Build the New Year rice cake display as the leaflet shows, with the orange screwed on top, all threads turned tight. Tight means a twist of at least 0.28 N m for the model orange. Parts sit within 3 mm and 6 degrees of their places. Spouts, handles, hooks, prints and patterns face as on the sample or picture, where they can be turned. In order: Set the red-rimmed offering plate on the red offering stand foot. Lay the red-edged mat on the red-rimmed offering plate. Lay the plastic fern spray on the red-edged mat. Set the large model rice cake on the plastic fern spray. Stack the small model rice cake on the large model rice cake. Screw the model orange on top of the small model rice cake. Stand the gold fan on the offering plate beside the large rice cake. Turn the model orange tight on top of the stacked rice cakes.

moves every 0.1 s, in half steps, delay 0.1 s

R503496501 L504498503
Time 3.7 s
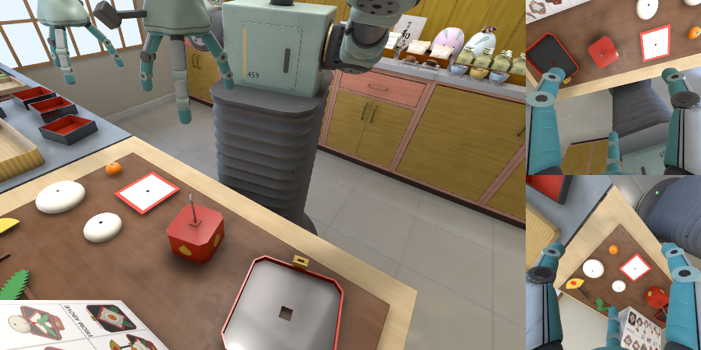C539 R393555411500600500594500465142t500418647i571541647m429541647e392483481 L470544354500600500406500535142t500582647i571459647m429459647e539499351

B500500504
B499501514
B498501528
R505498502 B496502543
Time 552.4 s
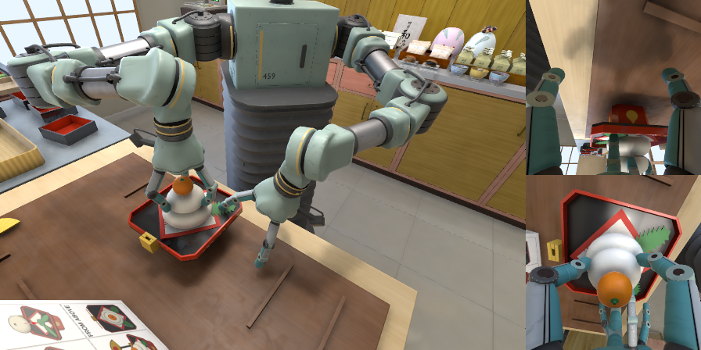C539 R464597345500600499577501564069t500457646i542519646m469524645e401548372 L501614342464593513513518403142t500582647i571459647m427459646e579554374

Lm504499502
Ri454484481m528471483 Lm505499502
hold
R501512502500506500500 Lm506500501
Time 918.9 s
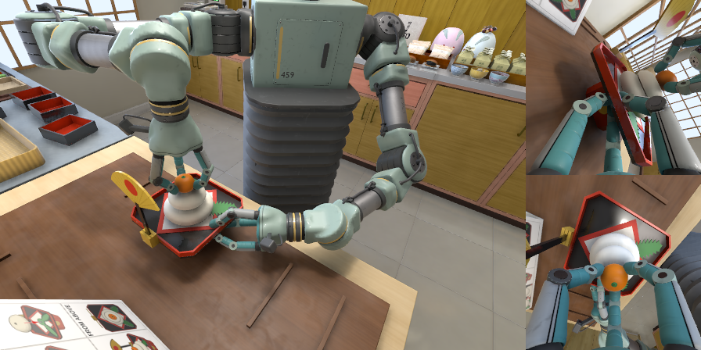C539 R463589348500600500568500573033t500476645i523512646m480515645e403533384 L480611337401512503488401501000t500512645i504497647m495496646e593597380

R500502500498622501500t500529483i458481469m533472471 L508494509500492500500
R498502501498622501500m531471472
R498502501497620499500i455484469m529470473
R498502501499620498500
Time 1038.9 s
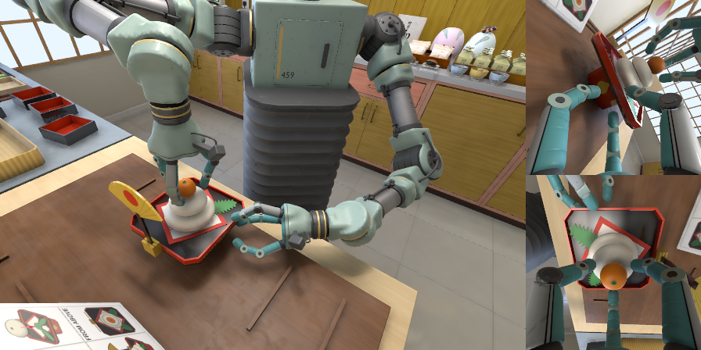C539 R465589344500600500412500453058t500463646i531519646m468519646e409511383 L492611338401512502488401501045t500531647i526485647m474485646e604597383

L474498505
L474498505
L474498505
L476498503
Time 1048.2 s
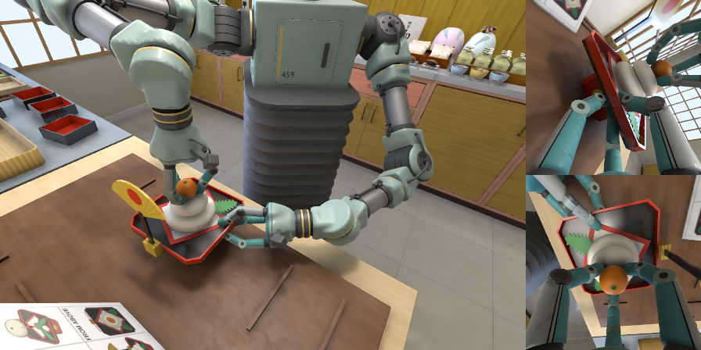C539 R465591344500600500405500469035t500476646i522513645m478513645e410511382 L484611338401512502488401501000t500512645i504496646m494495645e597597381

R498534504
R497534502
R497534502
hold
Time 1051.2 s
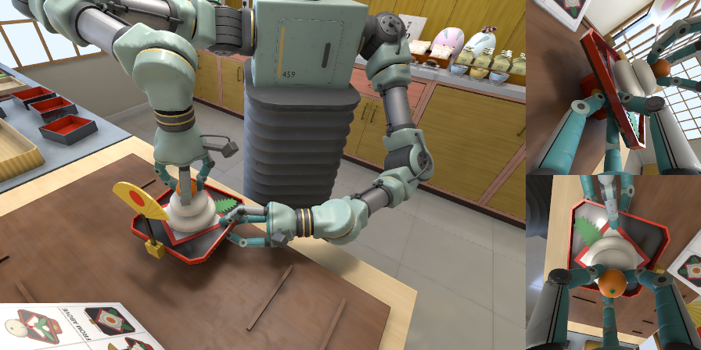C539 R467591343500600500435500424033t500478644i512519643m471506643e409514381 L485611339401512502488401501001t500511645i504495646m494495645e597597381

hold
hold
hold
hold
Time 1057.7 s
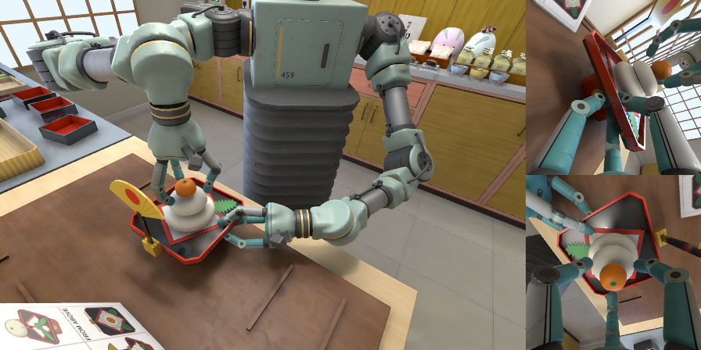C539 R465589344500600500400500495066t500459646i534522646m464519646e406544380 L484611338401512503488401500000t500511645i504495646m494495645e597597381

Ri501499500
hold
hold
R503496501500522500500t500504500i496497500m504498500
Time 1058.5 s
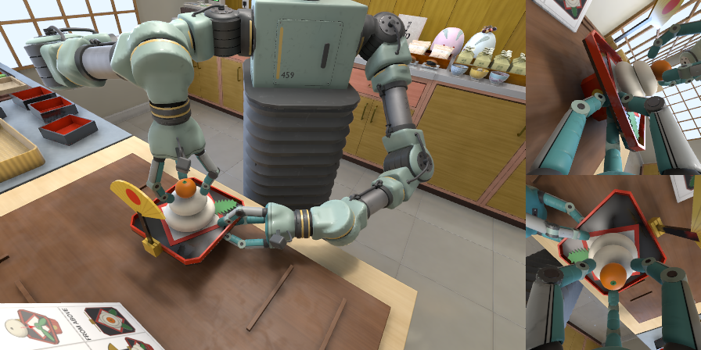C539 R465589344500600500403500522057t500463646i532518646m468519646e406542380 L484611338401512503488401500000t500511645i504495646m494495645e597597381

R502496503500632500500t500503500i498499500m502499500
R501496502500636500500t500508498i490494497m510494497
R501496502499636498500t500498501i503502501m497502501
R502498503499636498500i503502501
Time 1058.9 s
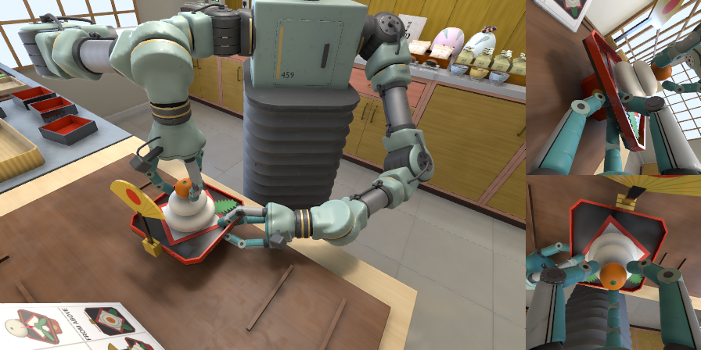C539 R465589344500600500442500582042t500470645i525514645m475514645e406537381 L484611338401512503488401500000t500511645i504495646m494495645e597597381

R502496503499636498500m495503502
R502496503500636500500
R501496502500636500500
R501498502500634500500
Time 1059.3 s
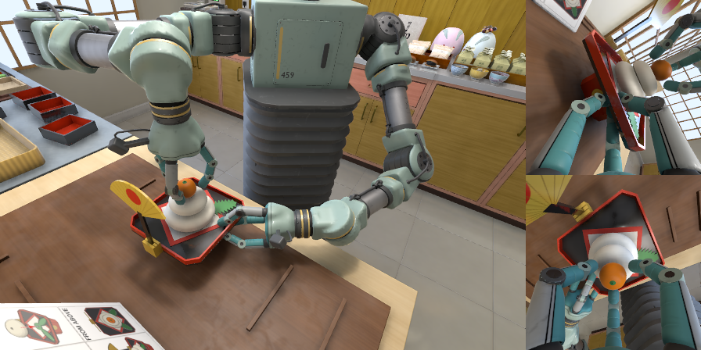C539 R465589344500600500514500599051t500466646i529517646m471517647e405533381 L484611338401512503488401500000t500511645i504495646m494495645e597597381

R503498501499634498500
R502496503499634498500
R502496503502636499500
R502496503502636499500
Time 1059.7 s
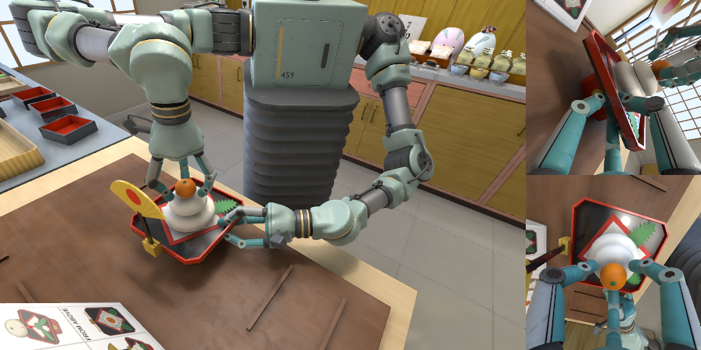C539 R465589344500600499578500563052t500466646i529517646m471517647e405528382 L484611338401512503488401500000t500511645i504495646m494495645e597597381

R503496501502632499500
R501496502500614500500
R501496502500590500500
R502496503500556500500
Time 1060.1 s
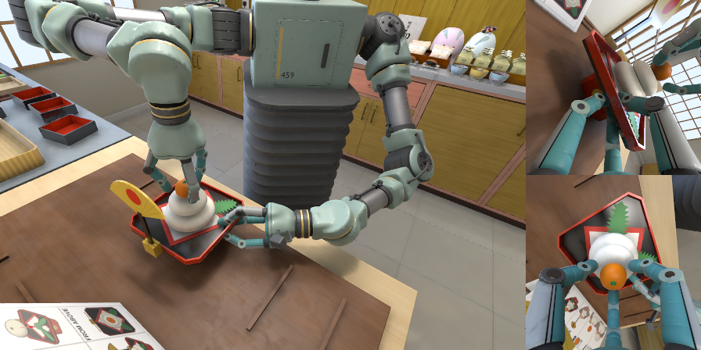C539 R465589344500600500600500497052t500466646i529517646m471517647e406524382 L484611338401512503488401500000t500511645i504495646m494495645e597597381

R502498503500528500500
hold
hold
hold
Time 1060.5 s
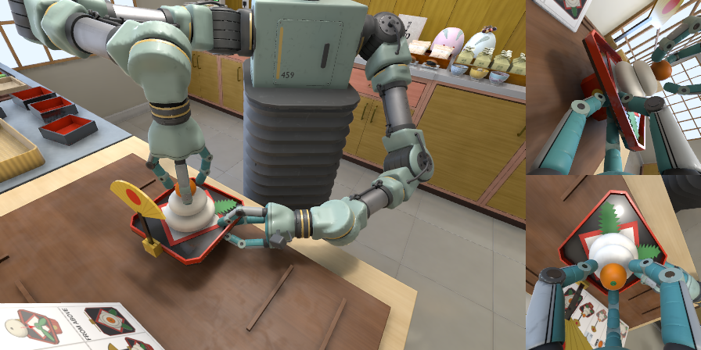C539 R465589344500600500598500479052t500466646i529517646m471517647e406523382 L484611338401512503488401500000t500511645i504495646m494495645e597597381

hold
Rt500504500i497498500m503498500
R502498503498500501500i496498500m504497500
Rt500504500m504497500
Rt500504500i496498500m504497500
Rt500504500i497498500m504498500
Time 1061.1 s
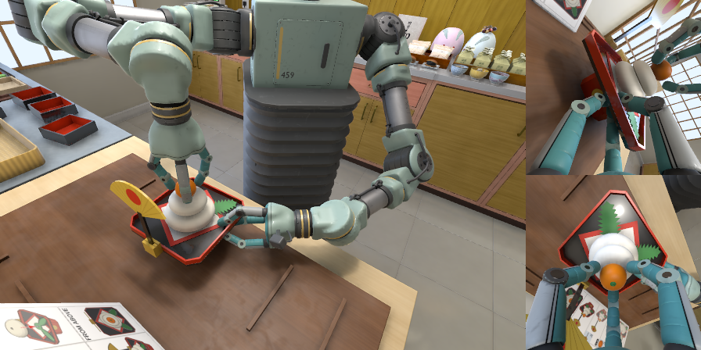C539 R465589344500600500598500479043t500470646i526515646m475515647e406523382 L484611338401512503488401500000t500511645i504495646m494495645e597597381

Rt500504500i497498500m504498500
Rt500504500i497498500m500500499
Rt500499500i496498500
Rt500506498i492495497m510494496
Rt500519492i477487488m526485487
Rt500526487i471483481m533481480
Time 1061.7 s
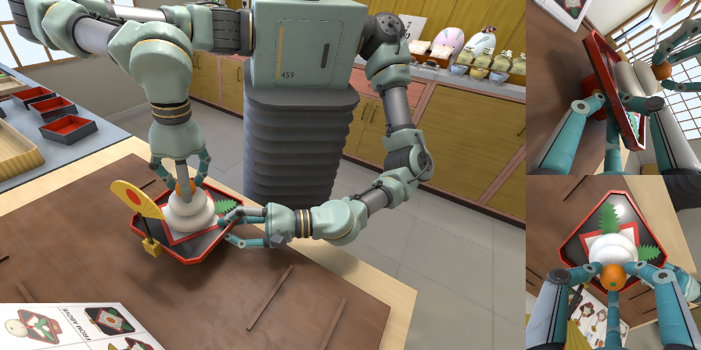C539 R465589344500600500598500479037t500473646i522513647m476514646e406523382 L484611338401512503488401500000t500511645i504495646m494495645e597597381

hold
Ri471484481m531482481
Rt500523488
R503496501500490500500
R503498501500470500500
R503498501500438500500
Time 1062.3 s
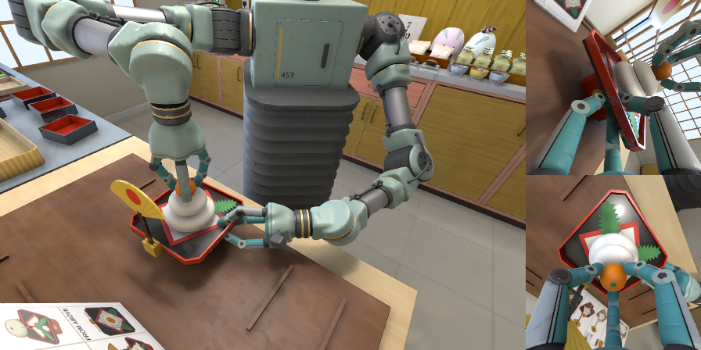C539 R465589344500600500598500480034t500476646i521512646m477513646e406523382 L484611338401512503488401500000t500511645i504495646m494495645e597597381

R501498502500406500500
R501498502500382500500
R501498502498370501500t500525487i470483479m533482479
R501498502499366503500t500523488i471484481m531483481
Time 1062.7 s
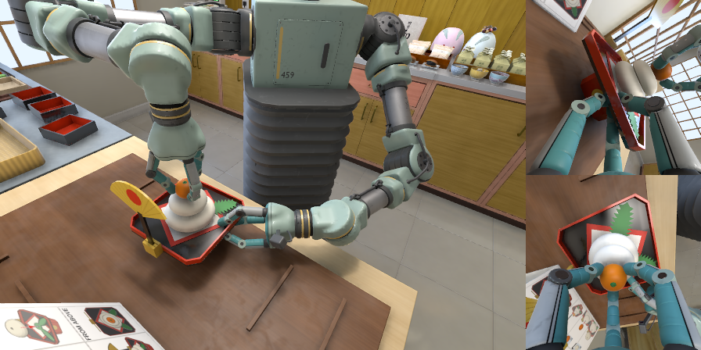C539 R465589344500600500597500523034t500476646i521512646m477513646e406526382 L484611338401512502488401500000t500511645i504495646m494495645e597597381

R503498501499364503500i471484482
R503498501499364503500t500526486i468482478m535481477
R503498501501364502500t500525488i470483480m533482480
R503498501500364500500e502520496
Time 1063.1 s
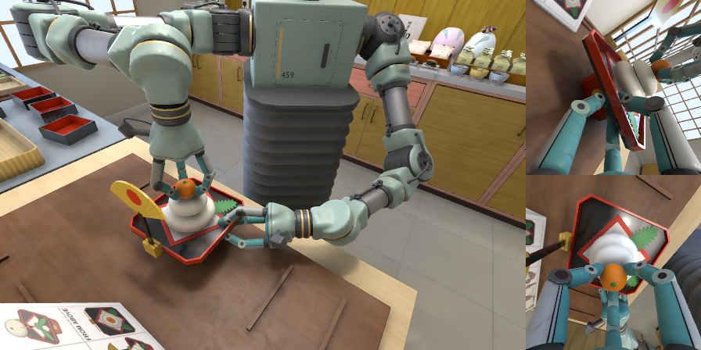C539 R465589344500600500556500583033t500476645i521512646m478513646e406530381 L484611338401512502488401500000t500511645i504495646m494495645e597597381

R504498502500364500500t500528485i466481476m536480476
R504498502498364501500t500531482i463479471m539478471
R504498502499364503500t500532481i462478469m540477469
R504498502499364503500
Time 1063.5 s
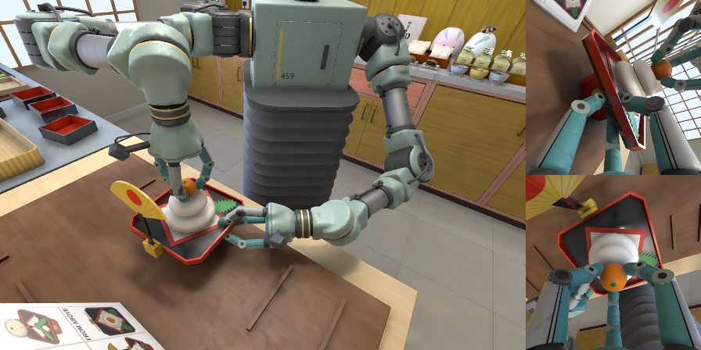C539 R465589344500600500484500599033t500476645i521512645m478513646e405533381 L484611338401512502488401500000t500511645i504495646m494495645e598597381

R504498502499364503500t500530483i464480473m538478473
R504498502498366501500t500530482i463479471m539478471
R502498503498366501500t500532481i461478469m540477469
R502498503498376501500
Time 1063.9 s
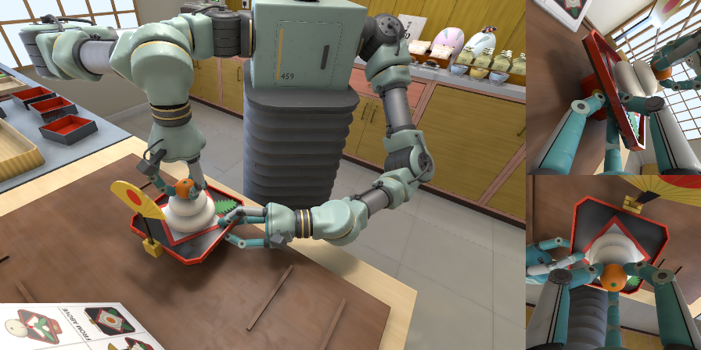C539 R465589344500600500420500561033t500476645i521512645m478513646e406538380 L484611338401512502488401500000t500511645i504495646m494495645e598597381

R502498503498396501500
R502498503498426501500
R502498503500458500500
Rt500529484i464480473m537479474
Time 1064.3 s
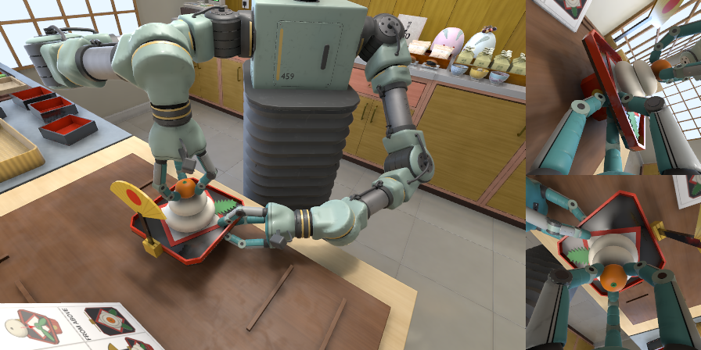C539 R465589344500600500400500504033t500476645i521512645m478513646e406542380 L484611338401512502488401500000t500511645i504495646m494495645e598597381

Rt500531481i461478469m540477469
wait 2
Rt500517493i478487488m523487489 Lt500477485i471519471m528518474
Rt500500501i499500500m501500500 Lt500493494i489509488m511508489
Rt500498500i501501500m499500500 Lt500512501i513495499m488495500
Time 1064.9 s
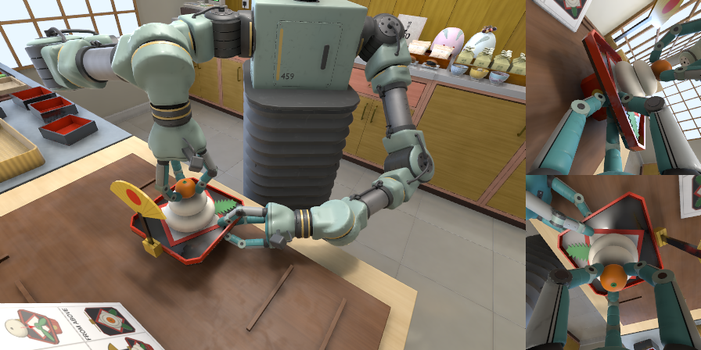C539 R465589344500600500400500496034t500476645i521513646m477513646e407542380 L484611338401512503488401500001t500511645i504495646m494495645e598597381

Rt500498500i502501500m498501500 Lt500519502i522489501m479490502
Rt500497499i502501500m498501500 Lt500520502i521490502m480490503
Rt500494500i505503500m496503500 Lt500511501i516492502m486492502
Rt500494500i506503500m495503500 Lt500503500i506497500m495497500
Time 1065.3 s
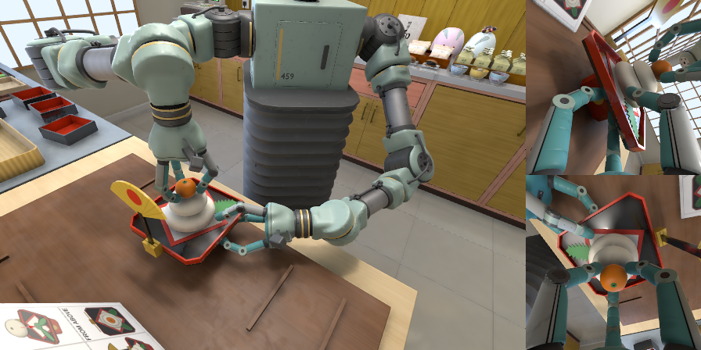C539 R465589344500600500400500496040t500472646i524514646m475514646e407542380 L484611338401512502488401500040t500531646i523486646m476487646e597597381

Rt500495501m497502500 Lt500499500i502499500m498499500
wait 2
R504496502
R504494502
hold
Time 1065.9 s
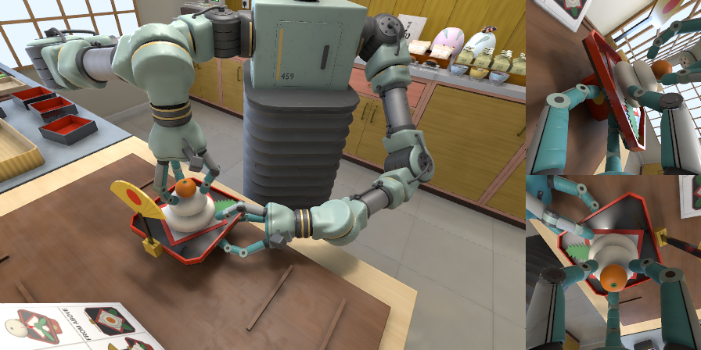C539 R465589344500600500400500496051t500466646i529517646m471517646e406543380 L484611338401512502488401500046t500531646i527485646m473485646e598597381

hold
R501494502
hold
hold
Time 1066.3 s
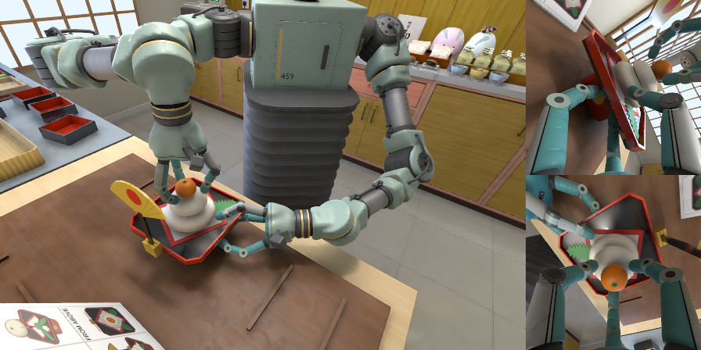C539 R466589344500600500400500496051t500466646i530517646m471517646e407542380 L484611338401512502488401500046t500531646i527485646m473485646e598597381

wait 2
L502498503
L508498502
L521498503
L534498502
L543496501
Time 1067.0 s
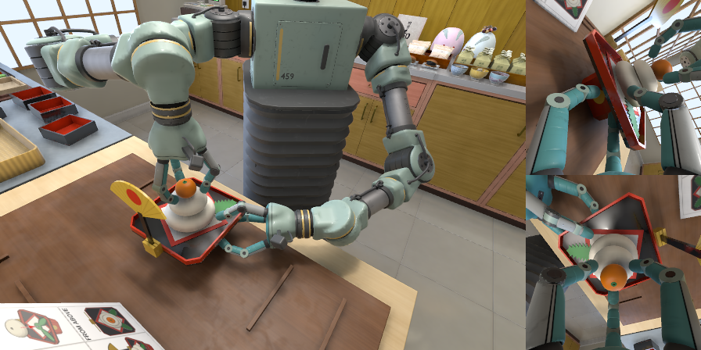C539 R465589344500600500400500496051t500466646i530517646m471517646e407542380 L485611338401512502488401500046t500531646i527485646m473485646e598597381

L548496500
L549496502
L547498503
L543498503
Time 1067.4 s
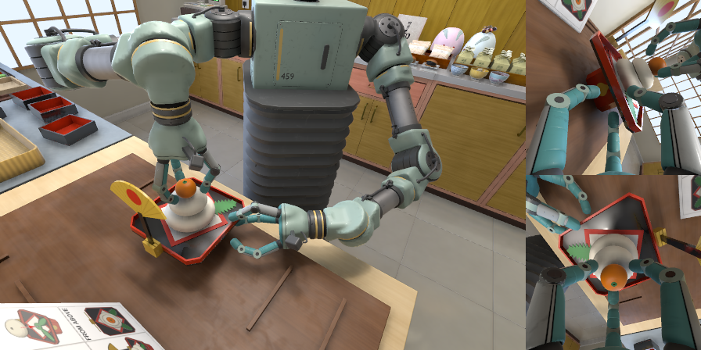C539 R466589344500600500400500496051t500466646i530517646m471517646e407542380 L492611338401512502488401500046t500531646i527485646m473485646e604597383

L533498503
L520496501
hold
hold
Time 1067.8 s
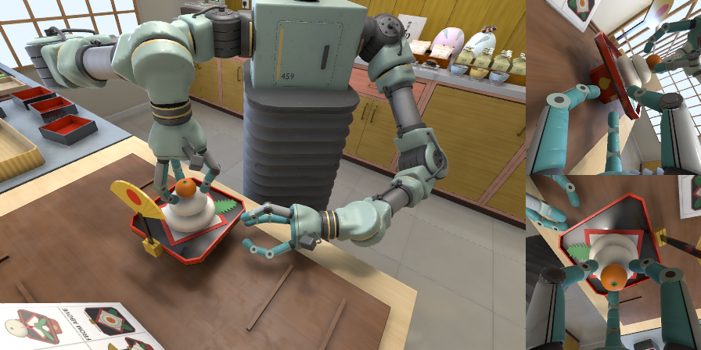C539 R466589344500600500400500496051t500466646i530517646m471517646e407542380 L498611338401512502488401500046t500531646i527485646m473485646e608597384

hold
L504496502498500497500t500509500i508495500m492495500
L506494501496502491500t500516500i514492500m486491500
L507490500494504480500m487492500
L506486498492506472500
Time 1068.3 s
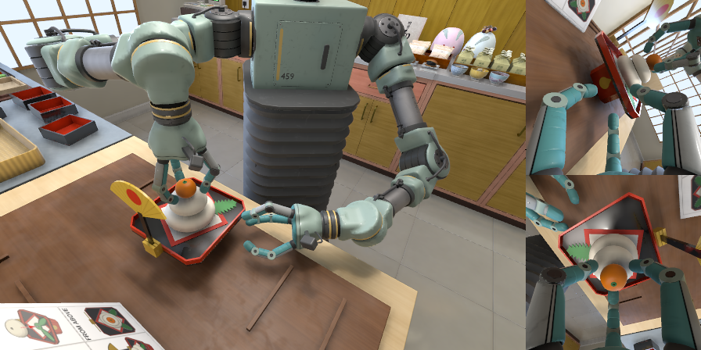C539 R465589344500600500400500496051t500466646i530517646m471517646e407542380 L498611338401514503486401501060t500539647i533481646m467481647e609596383

L506482498491508463500t500503500i504498500
L506480498489510457500
L506480498488512451500
L503480498486514449500
